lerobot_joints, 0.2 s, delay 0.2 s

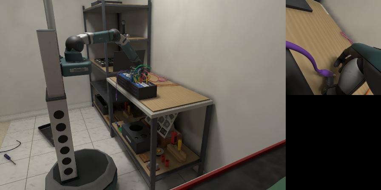R joints -24 76 64 1 0, 711 302 815, 4 2 -100, 92 40 4, 17, tips 17 24 106, 17 70 108, 6 43 74. Torso joints 734. Base. Camera -73 -1338 1339, 40 85 -35, 91 -42 0
{"j1.pos": -23.6, "j2.pos": 75.7, "j3.pos": 64.1, "j4.pos": 1.0, "j5.pos": 0.0, "grip.pos": 18, "thumb_x.pos": 17.4, "thumb_y.pos": 24.3, "thumb_z.pos": 106.3, "index_x.pos": 16.8, "index_y.pos": 70.0, "index_z.pos": 107.8, "middle_x.pos": 6.5, "middle_y.pos": 43.2, "middle_z.pos": 74.1, "t1.pos": 734.3, "forward.pos": 0.0, "left.pos": 0.0, "turn_left.pos": 0.0}

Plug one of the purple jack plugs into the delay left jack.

{"j1.pos": -24.0, "j2.pos": 65.0, "j3.pos": 71.7, "j4.pos": 3.9, "j5.pos": 0.1, "grip.pos": 18, "thumb_x.pos": 17.4, "thumb_y.pos": 24.4, "thumb_z.pos": 106.3, "index_x.pos": 17.4, "index_y.pos": 70.6, "index_z.pos": 107.5, "middle_x.pos": 6.5, "middle_y.pos": 43.4, "middle_z.pos": 73.9, "t1.pos": 734.4, "forward.pos": 0.1, "left.pos": 0.0, "turn_left.pos": 0.0}
